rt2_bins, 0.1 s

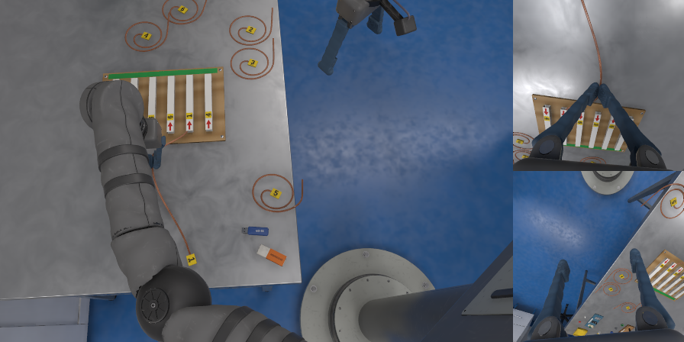R 536 -180 200, 0 0 -100, 0 100 0, 124. L 684 250 43, 0 0 -100, 63 77 0, 0. Camera 277 285 898, 26 -21 -94, -67 -74 -2

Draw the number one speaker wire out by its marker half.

0 128 128 128 128 128 128 0 125 146 131 128 128 128 255
